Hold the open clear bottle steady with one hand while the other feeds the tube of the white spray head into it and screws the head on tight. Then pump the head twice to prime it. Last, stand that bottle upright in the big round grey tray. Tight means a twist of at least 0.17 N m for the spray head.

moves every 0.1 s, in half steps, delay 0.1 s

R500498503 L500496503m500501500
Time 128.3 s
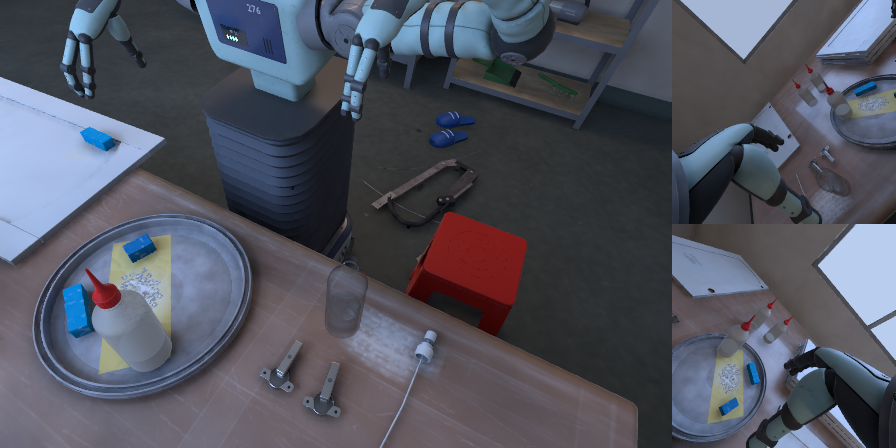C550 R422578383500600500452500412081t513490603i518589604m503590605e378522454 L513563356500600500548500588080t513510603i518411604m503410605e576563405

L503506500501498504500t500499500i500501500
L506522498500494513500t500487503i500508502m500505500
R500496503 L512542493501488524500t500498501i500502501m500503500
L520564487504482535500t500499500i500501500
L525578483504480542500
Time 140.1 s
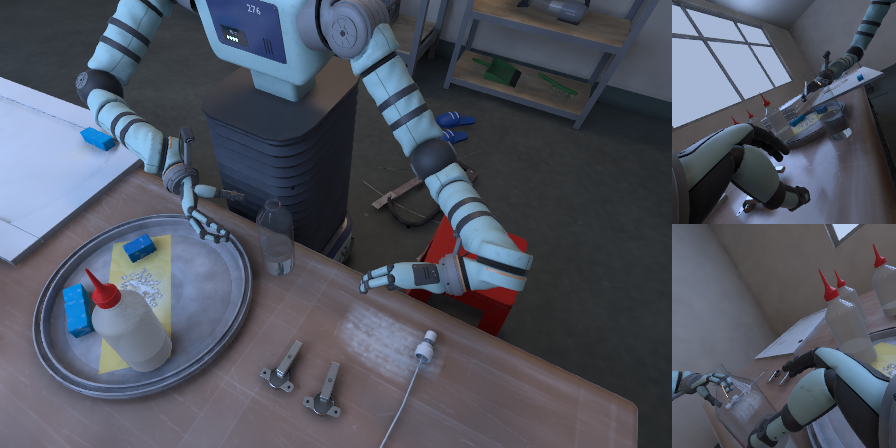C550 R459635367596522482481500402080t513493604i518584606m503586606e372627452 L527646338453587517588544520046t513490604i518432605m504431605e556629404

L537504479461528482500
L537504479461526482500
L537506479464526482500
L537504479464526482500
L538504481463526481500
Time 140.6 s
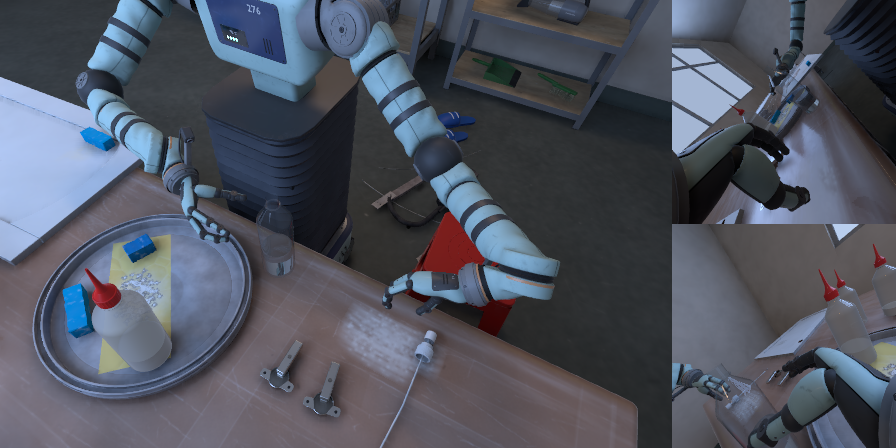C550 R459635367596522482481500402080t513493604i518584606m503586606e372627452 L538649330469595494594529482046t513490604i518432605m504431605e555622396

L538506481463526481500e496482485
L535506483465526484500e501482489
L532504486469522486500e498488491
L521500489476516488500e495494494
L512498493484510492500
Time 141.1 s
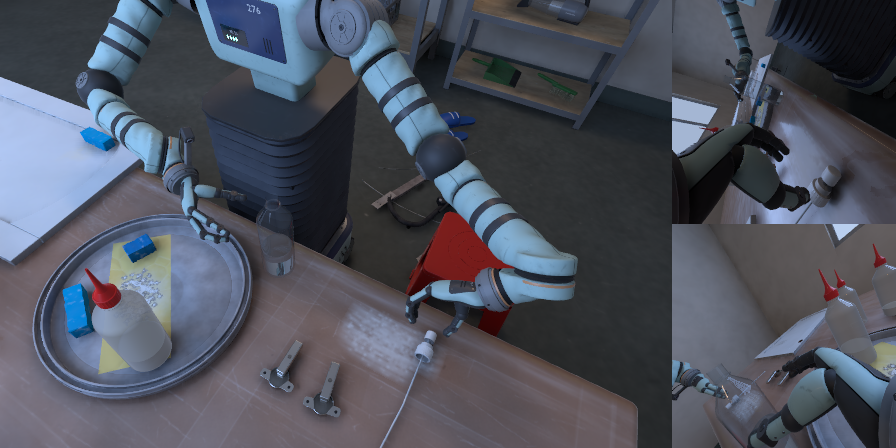C550 R459635367596522482481500402080t513493604i518584606m503586606e372627452 L548652324479593469589505455046t513490604i518432605m504431605e555618393

L507498500
hold
L500496503499500498500
hold
hold
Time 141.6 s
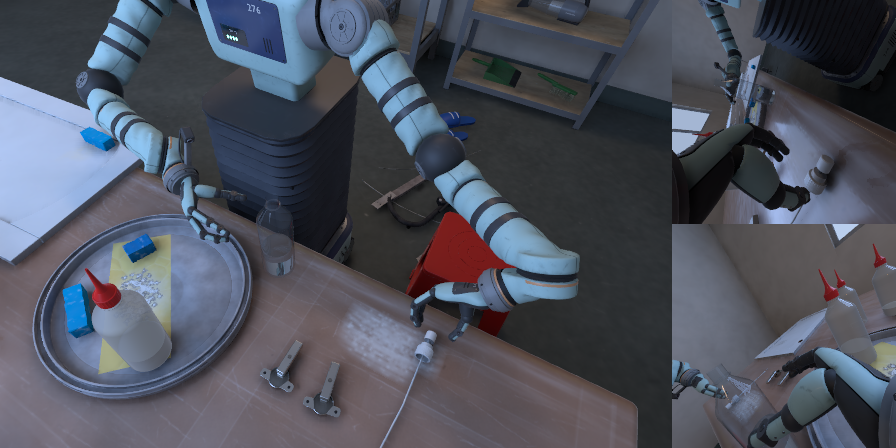C550 R459635367596522482481500402080t513493604i518584606m503586606e372626452 L550652323481591465588500452046t513490604i518432605m504431605e555617392

hold
R502498503t500501500i500502499 L500498503
R513500500t500503501i500501500 L496510498
R526504498t500509502i500498501m500498500e532520496 L492524493
R543508497t500501500i500501499e552532498 L491536489
R555512496t500504501i500499500m500499500e563534497 L491542489
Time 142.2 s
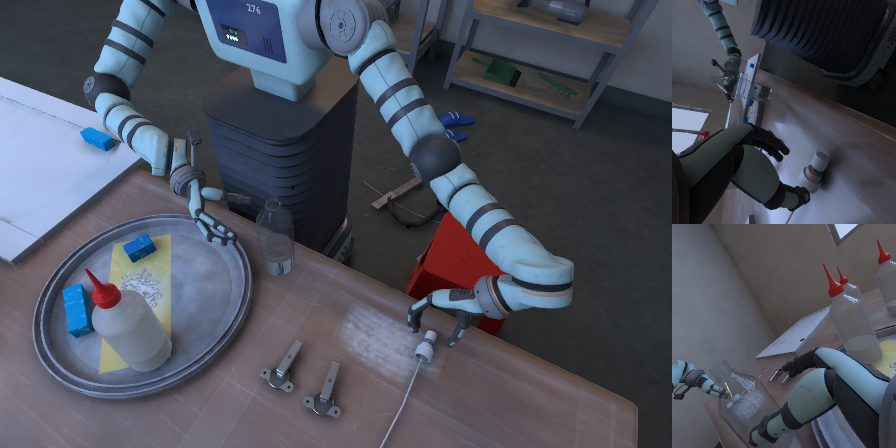C550 R463636366596522482481500402074t513498605i518583606m503585605e375629452 L549657321480591465588500452046t513490604i518432605m504431605e553618391

R558512496t500512501i500495501m500496500e566530497 L493534490
R555512496t500499499i500504499m500498500 L494522495t500496500i500503500m500503500
R543508497t500499499i500503499m500496500 L495512496t500494500i500505500m500505500
R530504500t500492499i500505498m500495500 L494510499i500505500
R516500501t500495499i500501499 L496504501t500495500i500505500m500505500
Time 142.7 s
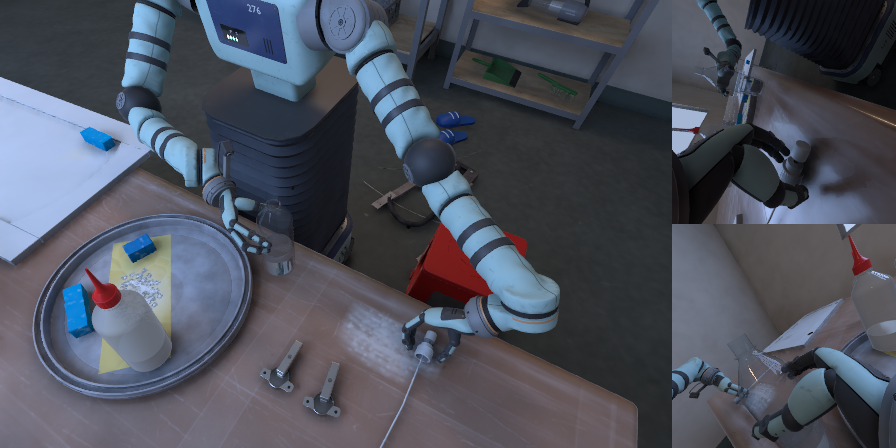C550 R478640364596522482481500402069t513500605i518582606m503581605e391635451 L548665318480591465588500452039t513486604i518435605m504435605e548615386

Ri500498499m500495500 Lt500496500i500505500m500505500
Ri500497500m500495500 Lt500496500i500505500m500505500
Rt500499500i500496500m500501500 Lt500496500i500504500m500505500
Ri500496500m500501500 Lt500496500i500504500m500505500
Ri500496500m500502500 Lt500496500i500504500m500505500
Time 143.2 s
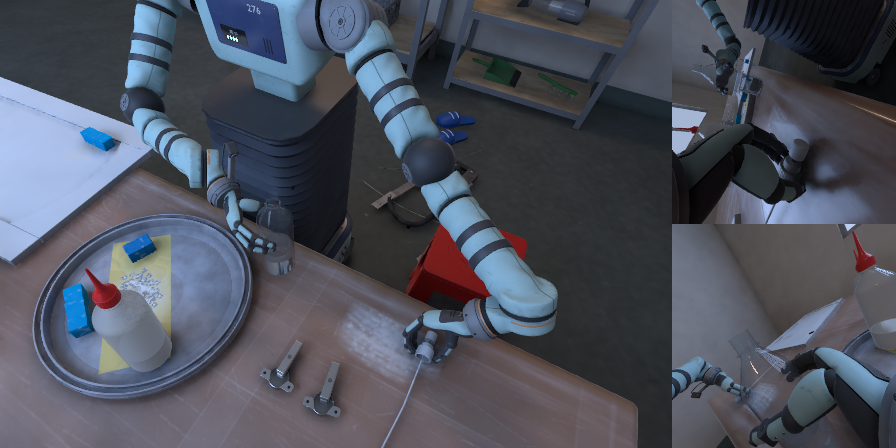C550 R479641364596522482481500402070t513495604i518579606m504577606e393636451 L548666318481591465588500452027t513481605i518442605m504441605e547614385

Ri500496500 Lt500501500i500505500m499500500
Ri500496500 Lt500495499i500502499m500502499
Rt500507501m500498499 Lt501485496i500507498m500504498
Rt500517502i500492501m500495500 Lt502475492i500512496m500507497
Rt501526501i500487500m500492499 Lt502475492i499514496m500508497
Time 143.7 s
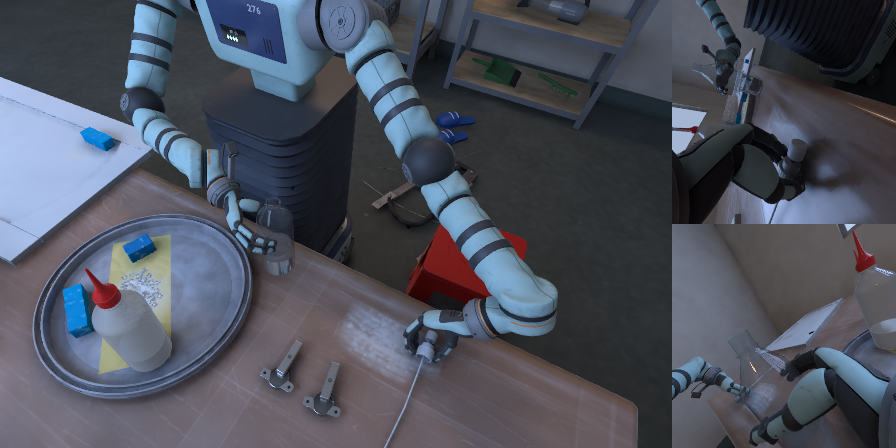C550 R479641364596522482481500402065t513498605i518574606m504577605e393636451 L548666318481592465588500452023t513479604i518444605m503443605e547614385

Rt501523500i500486499 Li499515495m500510497
Rt501521499i499484498m500491499 Lt501481494i499513496m501509497
Ri499484498m500491499 Lt501485496i500510497m501507498
R498496504t501519498i499484498m500491499 L496494505498500501500
hold
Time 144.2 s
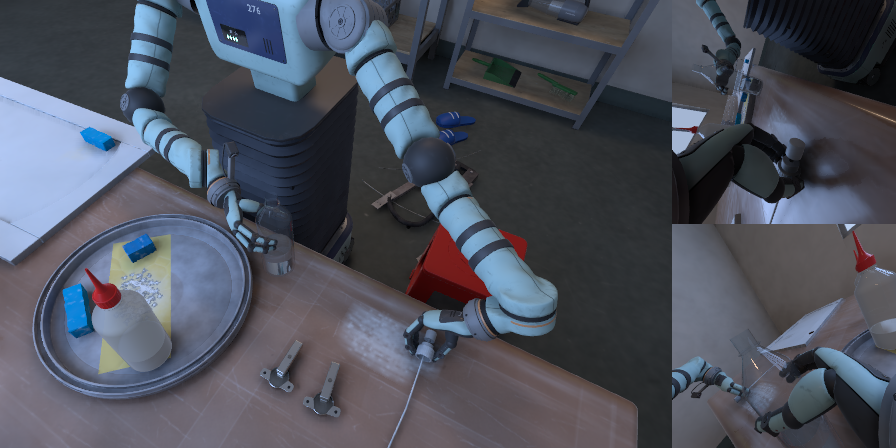C550 R479641364596522482481500402054t513506606i517571605m503574605e393636451 L547666318480591464588500452021t513478604i518445605m504443605e547614385

L498494507
hold
hold
hold
L496476505
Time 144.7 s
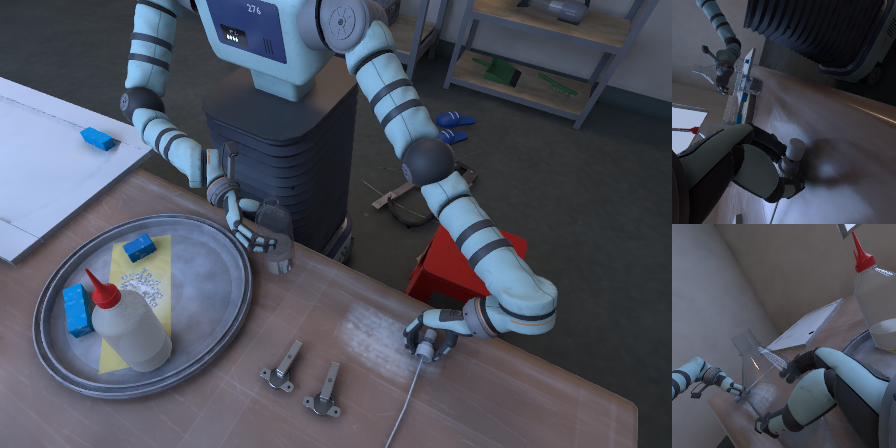C550 R479641364596522482481500402054t513505605i517571605m503573605e393636451 L547666318480591464588500452022t513478604i518445605m504443605e548615386

L496452505502498499500
L489426509504494499500
L481408515510486500500t501481494i499511497m500508498
L470400523517476502500t501479493i499512496m500508497
L461398528522470503500t502476492i499514495m500509497
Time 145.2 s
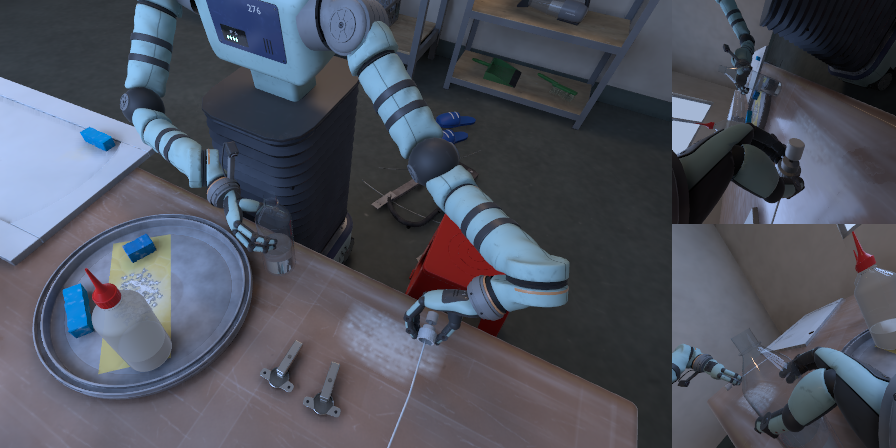C550 R479641364596522482481500402054t513505605i517571605m503573605e393636451 L544649320484593468591502459021t513478604i518445605m503443605e551617390

L456398531525466503500t502477492
L454400532526464505500
L453400531526464505500
Rt499519499i500486499 L455400530528464504500e527456499
L455400530528464504500e523450497
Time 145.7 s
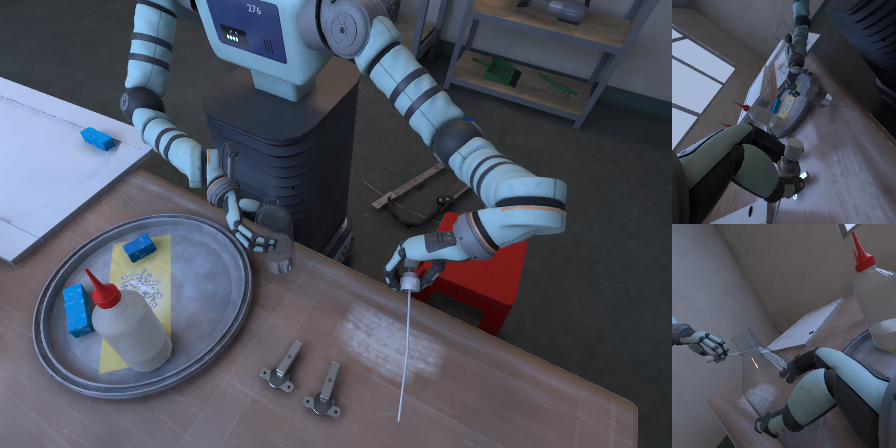C550 R479641364596522482481500402054t513505605i517571605m503573605e393636451 L533622328490599487599509493021t513478604i518445605m503443605e562611395

L455400530526464505500e523442497
L457400530526464505500e522438499
L457400530526464505500e518428494
L455400530526464505500e514424495
L452402532529466505500e509424498
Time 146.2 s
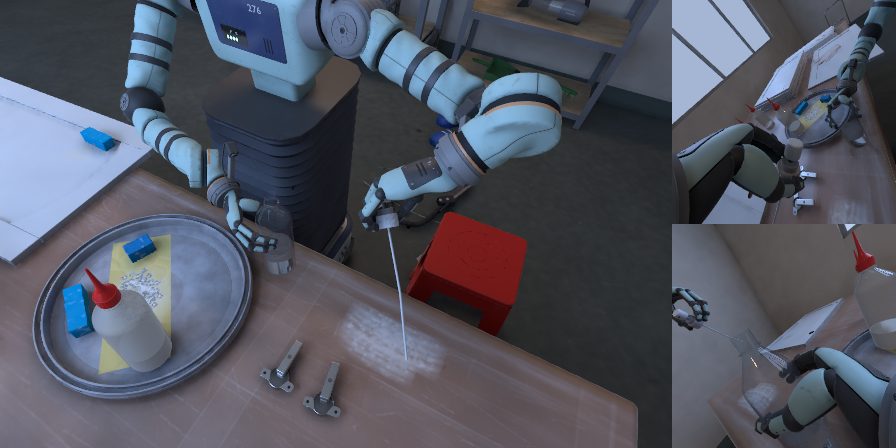C550 R479641364596522482481500402054t512505605i518571605m503573605e393636451 L520596337489599509595508529021t514478604i518445605m503443605e569595395

L448408537532466508500
L443416541531468511500
L437426546535470516500
L431436551536472520500
L425452553538476526500
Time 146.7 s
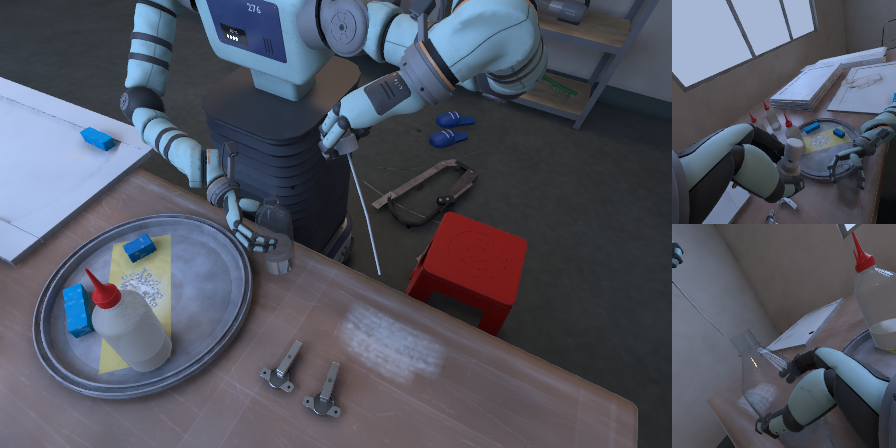C550 R479641364596522482481500402054t512505605i518571605m503573605e393636451 L504574348474590534582502558021t514478604i518445605m503443605e571575396

L421466555539480531500
L424478556536484530500
L429482552533486530500
L449486539524488525500e499532496
L467490526515492516500e499528496
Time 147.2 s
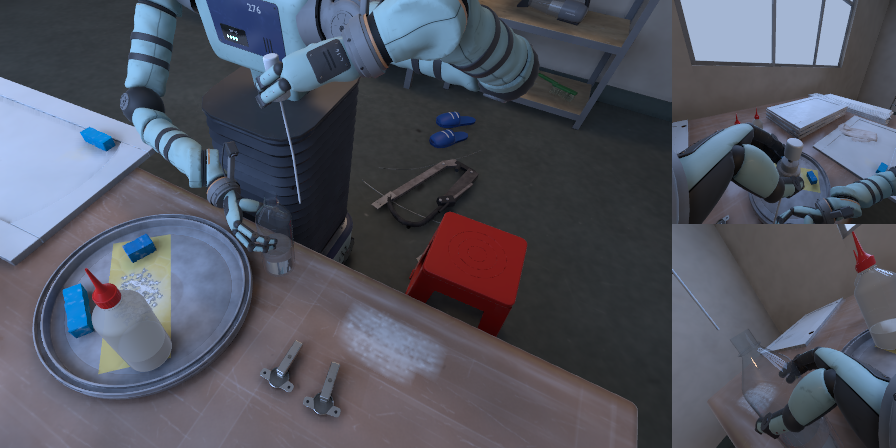C550 R479641364596522482481500402054t512505605i518571605m503573605e393636451 L483567363447565554571499570021t514478604i518445605m503443605e572575397

L483492513507496510500
L492494506504498505500t500484495i499509497m501507497
L496496505
hold
Rt501519499 Lm500507498
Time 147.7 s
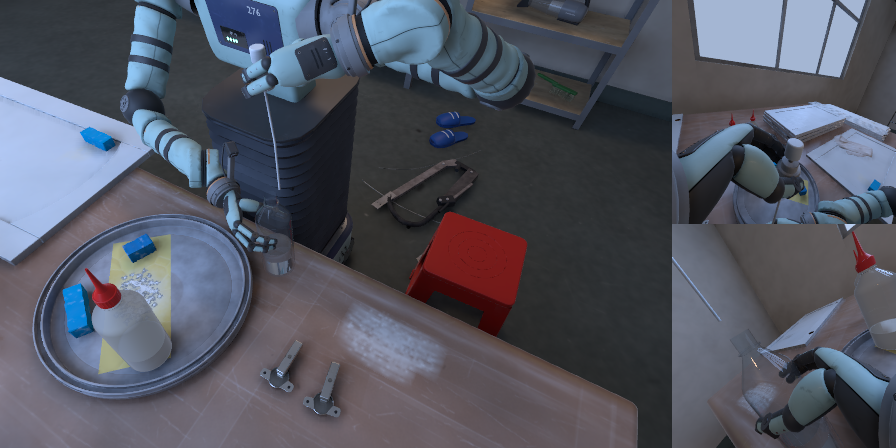C550 R479641364596522482481500402054t512505605i518571605m504573605e393637451 L479566365441559556569500573021t513478604i518445605m504443605e571579396

hold
hold
hold
hold
L501498504
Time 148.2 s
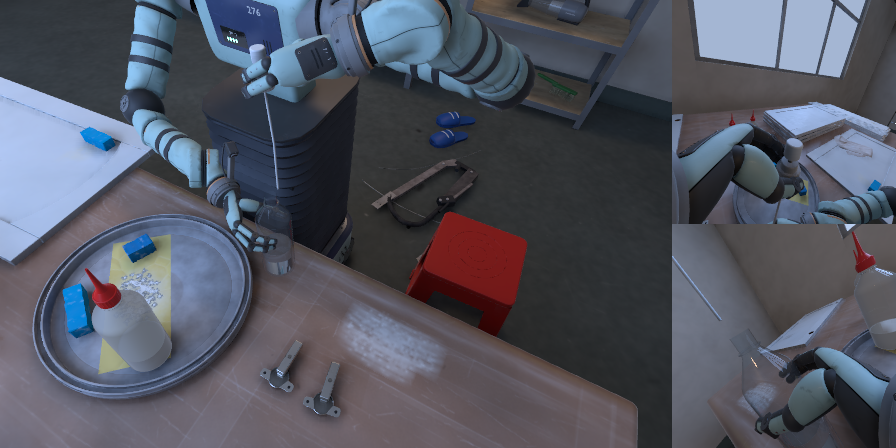C550 R479641364596522482481500402054t512505605i518571605m504573605e393637451 L479566365441559556569500573021t513478604i518445605m503443605e571579396

hold
L500498503
hold
hold
L497510510500500507500
L497524515500500513500
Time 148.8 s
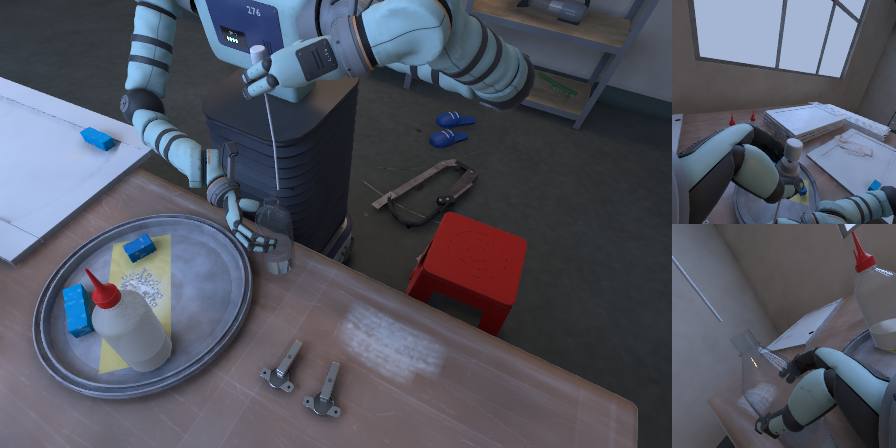C550 R479641364596522482481500402054t512505605i518571605m504573605e393637451 L479567366441558556569500573021t513478604i518445605m503443605e572579396

L499530511499500511500
L499536506
L498550504
L497564502
L496578498
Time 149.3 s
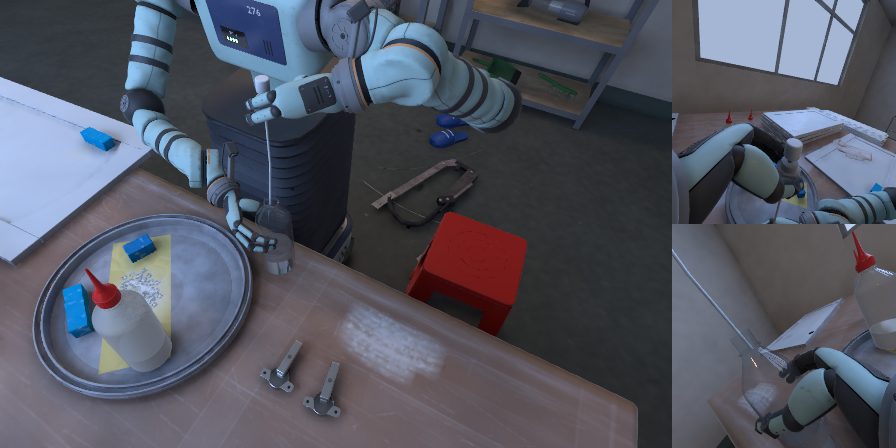C550 R479641364596522482481500402054t512505605i518571605m504573605e393637451 L479579367437555555568505573021t513478604i518445605m503443605e573592398

L495586496t502483495i499510497
L495586496t502480494i499512497m500509497
L496582498t502478493i499513496
L497574500t502477492i500514495m501510496
L498566501
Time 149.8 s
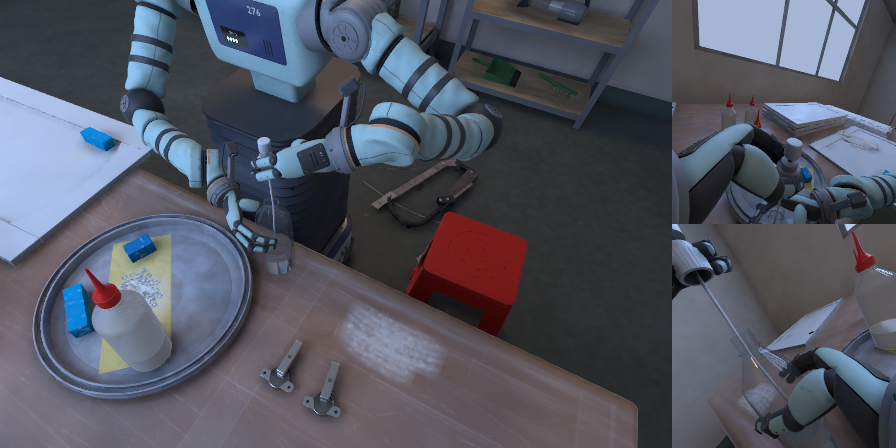C550 R479641364596522482481500402054t512505605i518571605m504573605e393637451 L478603365437554556569505573021t513478604i517445605m503443605e572608403

L500550503
L500534503
L500516503t501480494i499511497m500508497
L500506503
hold
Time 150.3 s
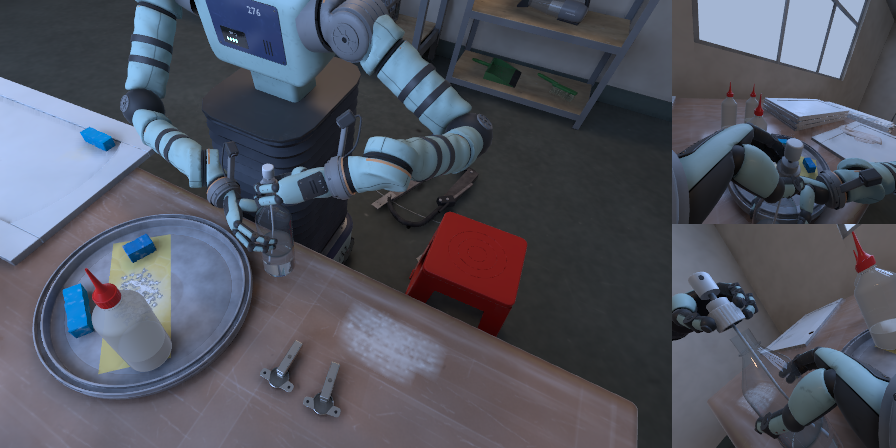C550 R479641364596522482481500402054t512505605i518571605m504573605e393637451 L478614365437555555569505573021t513478604i518445605m504444605e570615407

hold
hold
L500498503500500497500
L498504501499500496500
L498506501499500496500e493502498
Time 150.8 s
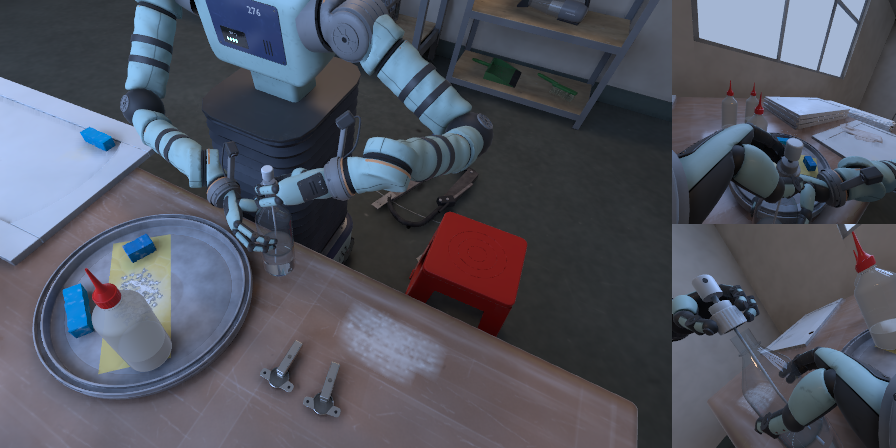C550 R479641364596522482481500402054t512505605i518571605m504573605e393637451 L478615365438555556569504573021t513478604i518445605m504444605e571615407

L500506503e493504500
L498506504e496506501
Rt502520499 L498506504e496506498
L500506503t502478493i499512496m500509497e498504501
L498496501t502477492e499500498
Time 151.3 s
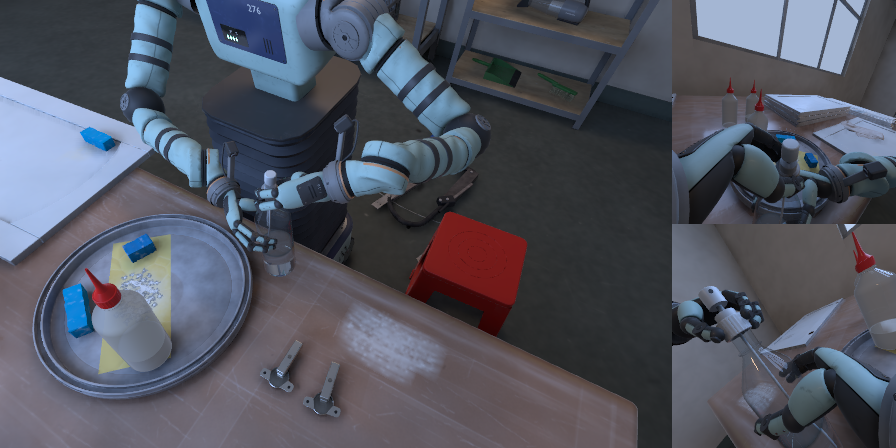C550 R479641364596522482481500402056t513504605i518571605m504574605e393636451 L478617365439556555569503573020t514478604i518446605m504444605e570616407

Lt501477492
Li499512496
hold
hold
hold
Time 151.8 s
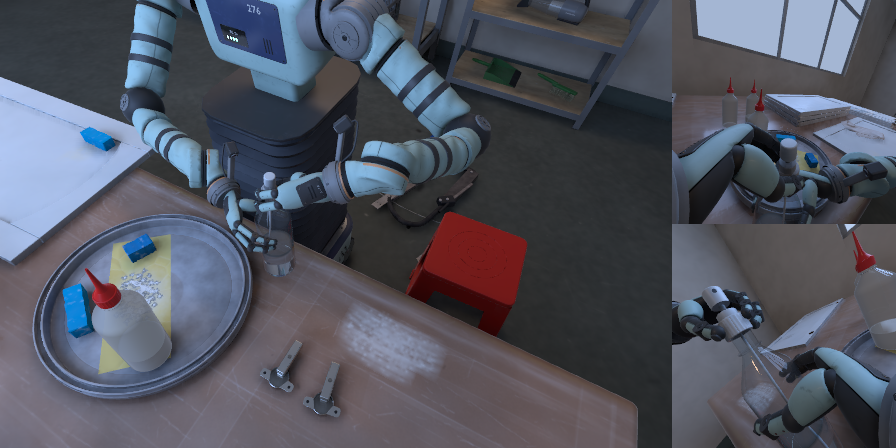C550 R479641364596522482481500402057t513503605i518572605m504574605e393636451 L477617365439556555569503573020t515477604i518446605m503444605e570616407

Lt499481494i499510496
L500498503t499485496i499508498m500507498
L500500503
L500500503i500508497
Lt499482494i500510496m501508497
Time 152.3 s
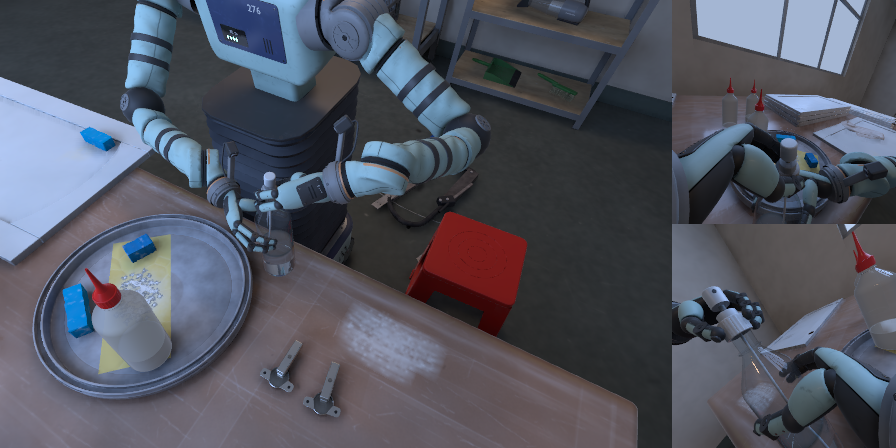C550 R479641364596522482481500402057t513503605i518572605m503574605e393636451 L478617365439556555569503573020t514478604i517446605m503443605e570616407

L500500503t499479493i499511496m501509497
L500498503t500477492i499512496
L498496504
L500496503
Lt499480493i500511496
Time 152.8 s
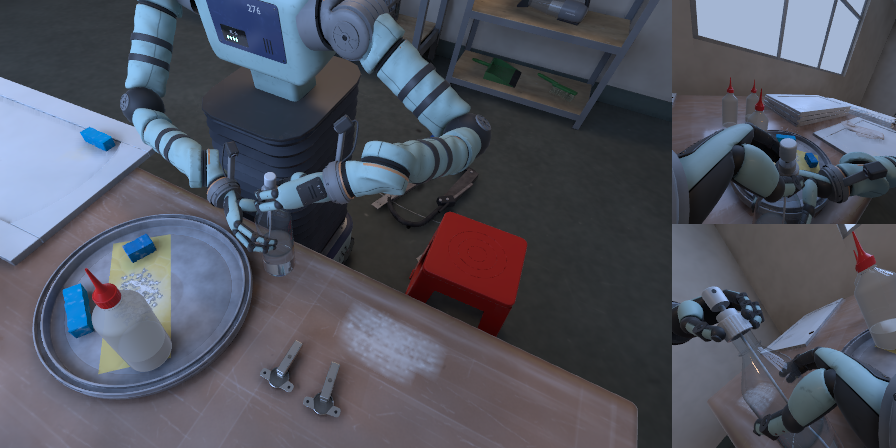C550 R479641364596522482481500402057t513503605i518572605m503574605e393636451 L478617365439556555569503573020t514477604i517446605m504444605e570616407

L498494501t498485496i500508498m500507498
hold
L497498502
hold
L500500503
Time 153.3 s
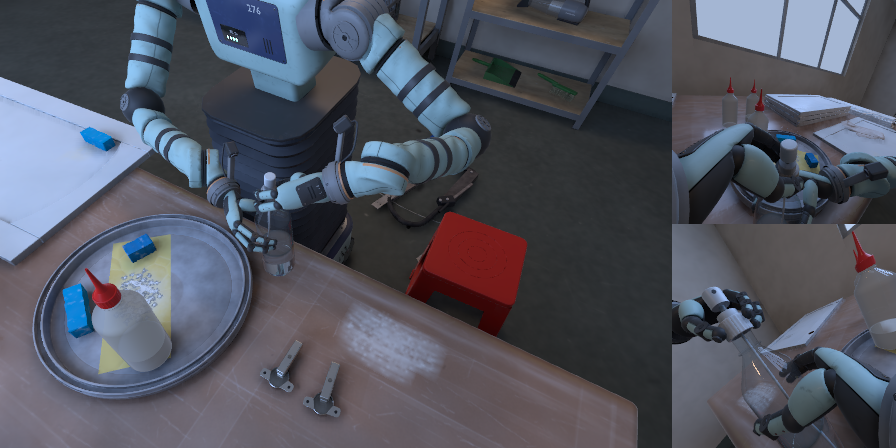C550 R479641364596522482481500402057t513503605i518572605m503574605e393636451 L477617365439556556569503573020t513478604i518446605m503443605e570616407

hold
Rt500521499m501493500 L500498503
L500500503
hold
hold
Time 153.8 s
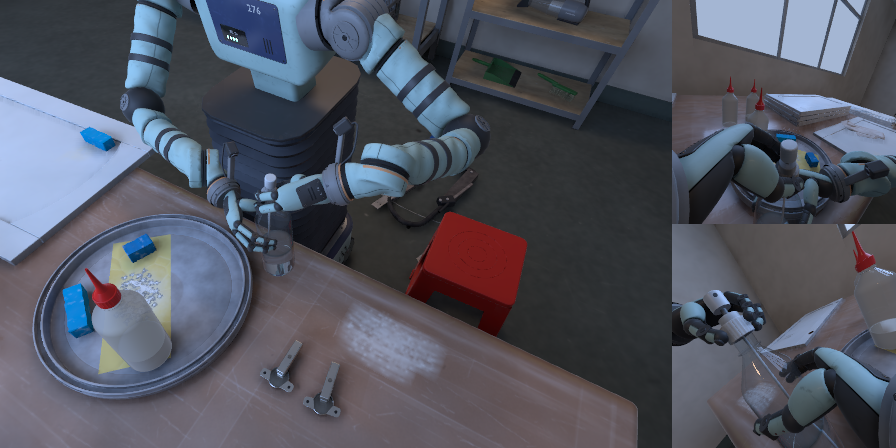C550 R479641364596522482481500402057t513503605i518572605m504574605e393636451 L477618365439556555569503573020t513478604i518446605m503443605e570616407

L498500504
hold
L500498503
L500498503
L500500503
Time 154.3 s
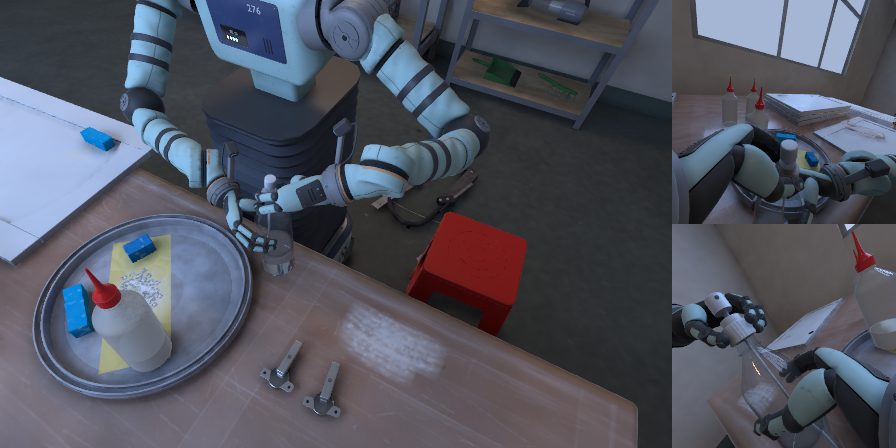C550 R479641364596522482481500402057t513504605i518572605m504574605e393636451 L477618365439556555569503573020t513478604i518446605m503443605e570616407

L500500503
L498500501
hold
L500498503
L500500503t501481494i499509497m501508497
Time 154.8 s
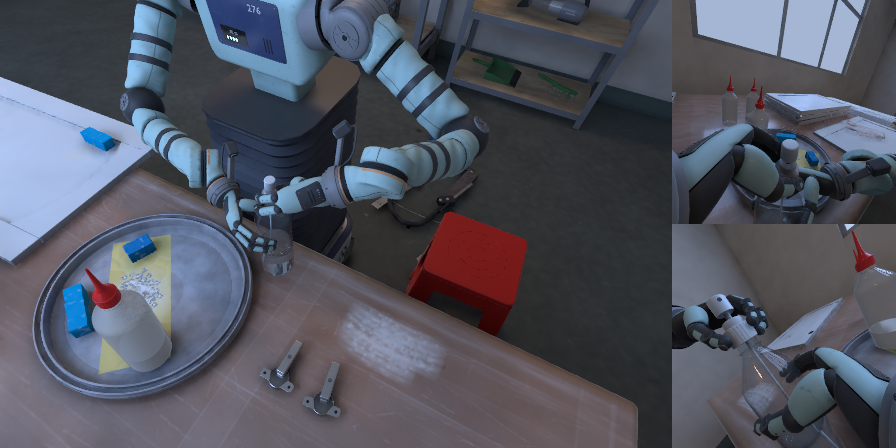C550 R479641364596522482481500402057t513504605i517572605m504574605e393636451 L477619365439556555569503573020t513478604i518446605m503444605e569617408

L500500503t501479493i499510497m501509497
L500500503t501480493m500508497
L500500503t501480493i500510496
L500500503t501478492i500512496m500509497
L500502503500500497500t500478492
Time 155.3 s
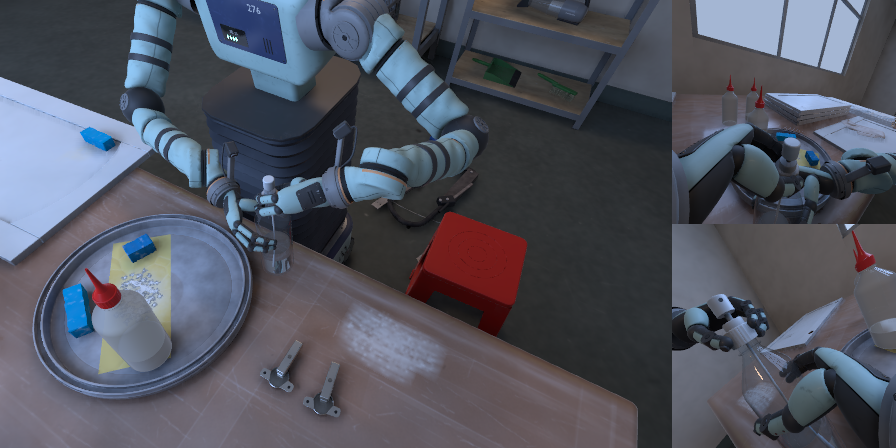C550 R479641364596522482481501402057t513504605i517572605m504574605e393636451 L477619365439556555569503573019t514477604i518447605m503444605e569617408

hold
hold
L498500501498502501500
L500498503
R500496503500500500500 L500496503500500500500
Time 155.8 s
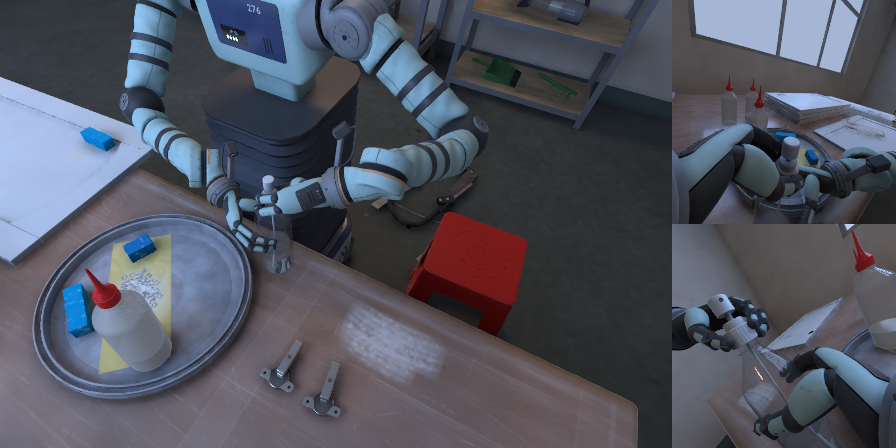C550 R479641364596522482481501402057t513504605i517572605m504574605e393636451 L477620365439557556569503572018t514477604i519447605m504444605e569617408

hold
hold
hold
hold
Rt499521499m500493499 Lt499481494
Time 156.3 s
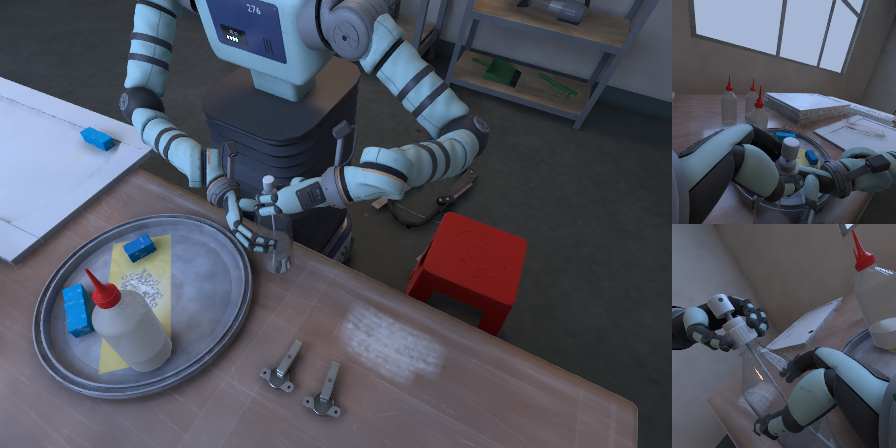C550 R479641364596523482481501402057t513504605i517572605m504574605e393636450 L477619365439557556569503572018t514477604i519447605m504443605e570617408

Lt499484495i499506498m500508497
Lt498498500i500492502m500498500
Lt498516502i501477502m501484502
Lt499531500i501472501m501474500
Lt499529499i501472498m502476501
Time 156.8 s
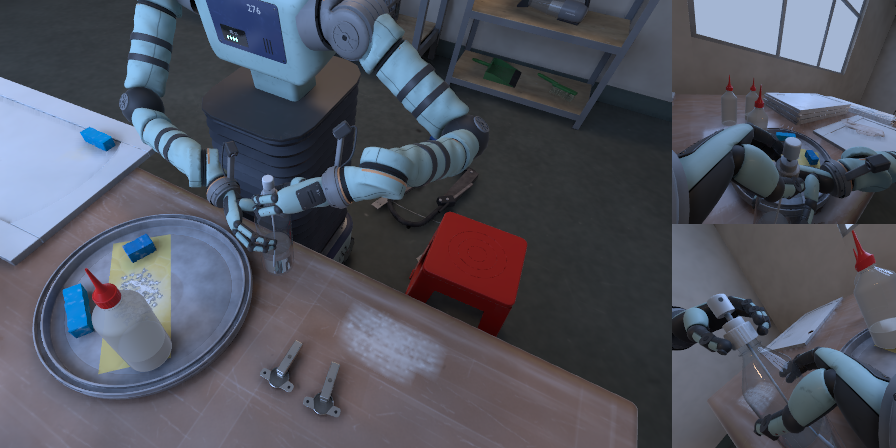C550 R479641364596522482481501402057t512504605i517572605m504574605e393636451 L477619365439557556569503572037t513484606i519433607m504435606e570617408

Lt501520497m501483499
Lt500509498m501489499
hold
L500498503
L500498503500496497500t500492501i500504500m500505500
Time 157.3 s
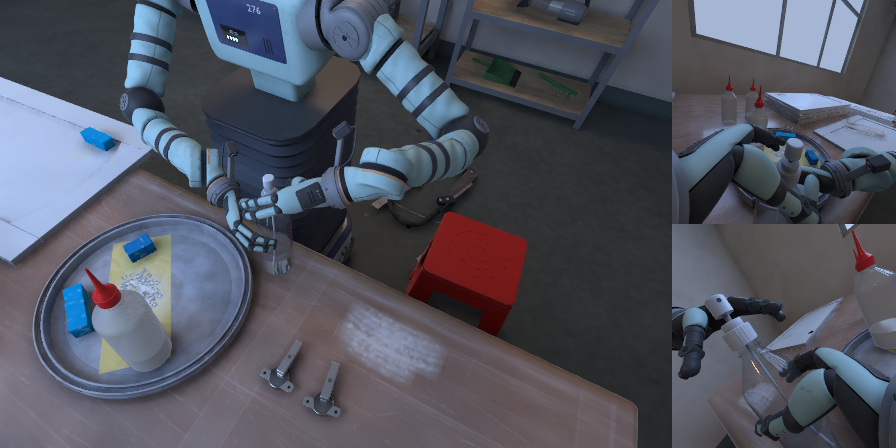C550 R479641364596522482481501402057t512504605i518572605m504574605e393636451 L477619365439557556569503572080t513510603i520413605m505411605e570617408

L500496503498492491500t500488501i500510500m500512500
R500498503 L500494503495486484500t500486501i501510500m500512500
Rt502521500m499492499 L499494506495476476500t500488500m500512500
L499492506494470472500t500489500i500507499m500512500
L499492506493468468500t500495500i500511500m500512500e519426485
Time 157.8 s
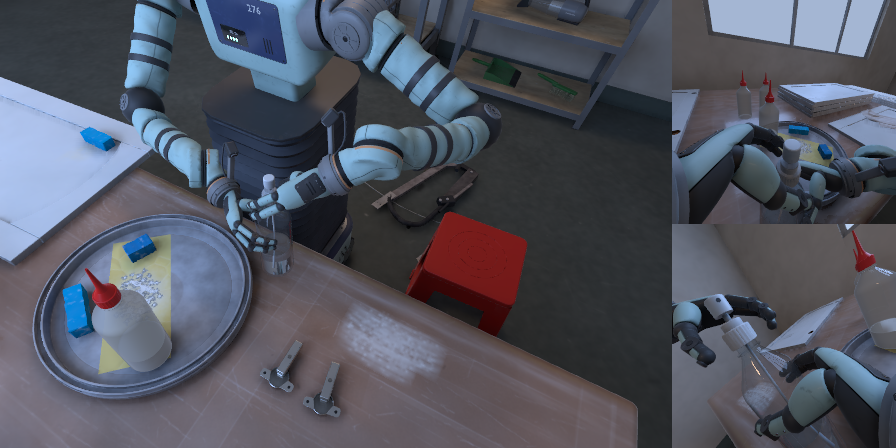C550 R479641364596522482481501402057t512504605i518572605m504574605e393636451 L478620365441567545558496582057t513494605i520425606m505425605e573610408

L498494507493468465500t500495500i500510500m500505500e510420477
L498494507493466465500t500496500i500505500m500504500
L496492505492466466500i500502500
L496492505492466466500t500499500i500502500
L498494504494466466500t501488498i499507499m500507498e462444451
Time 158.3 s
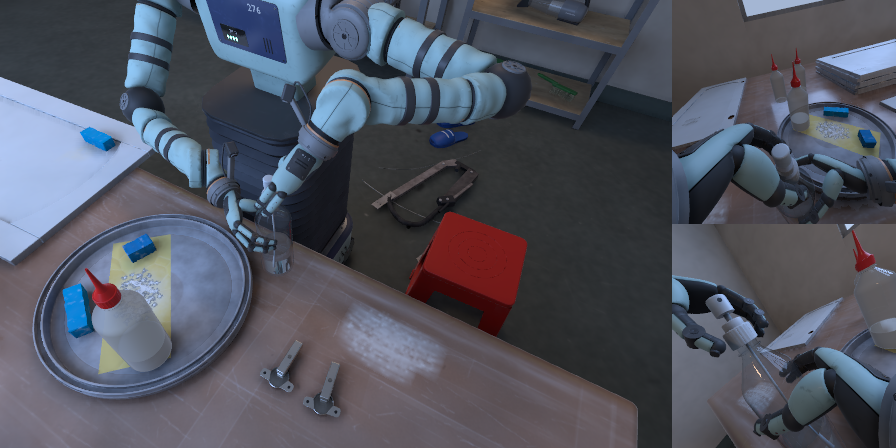C550 R479641364596522482481501402057t513503605i518572605m503574605e393636451 L477619365456587523526488596040t513487605i520435606m505434605e575586401

L498494504494466466500t500498500i500502500m500502500
L498494504492464466500t500501500i500499500m500499500
L495494504492466466500m500497501
L494494505494468466500t500503500
L494494505493470468500i500499500
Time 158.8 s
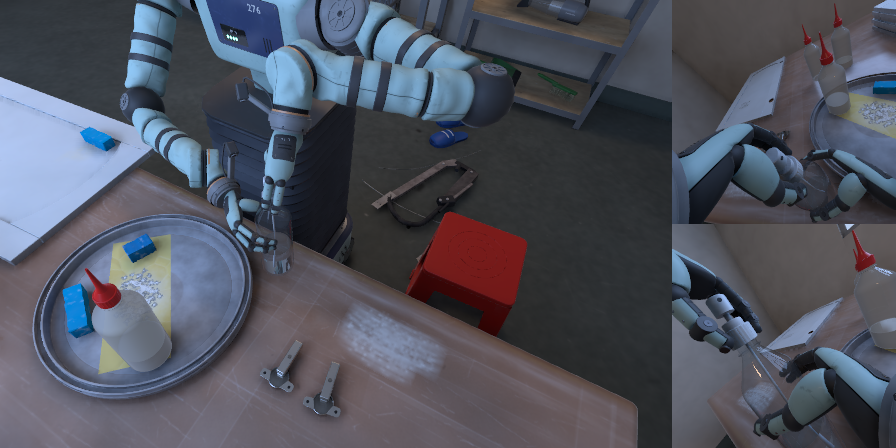C550 R479641364596522482481501402057t513503605i518572605m503574605e393636451 L478619365481598506490492599037t513486605i520436605m505436605e560580385

L494494505494474472500t500494500i500505500m500505500
L495496504497482480500t500494500e448462472
L497496502497488487500i500505500m500505500
L500494503t500496500i500505500m500505500
Lt500496500i500505500m500505500e494494499
